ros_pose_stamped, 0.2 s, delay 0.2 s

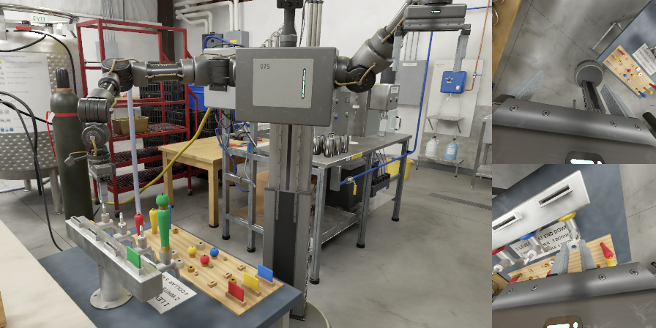R 490 -508 246, 0 0 -100, -60 -80 0, 21. L 493 397 671, 0 0 -100, 0 -100 0, 110. Base. Camera 1350 267 655, -92 -30 -26, -31 95 1
right_pose: {position: {x: 0.4900, y: -0.5080, z: 0.2462}, orientation: {x: -0.949, y: 0.314, z: 0.002, w: 0.000}}
right_gripper: {position: 0.0207}
left_pose: {position: {x: 0.4932, y: 0.3968, z: 0.6710}, orientation: {x: 1.000, y: 0.000, z: 0.000, w: 0.000}}
left_gripper: {position: 0.1100}
base: {forward: 0.0000, left: 0.0000, turn_left: 0.000}

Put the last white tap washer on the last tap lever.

right_pose: {position: {x: 0.4902, y: -0.5089, z: 0.2410}, orientation: {x: -0.949, y: 0.314, z: 0.002, w: 0.000}}
right_gripper: {position: 0.0000}
base: {forward: 0.0001, left: 0.0000, turn_left: 0.000}
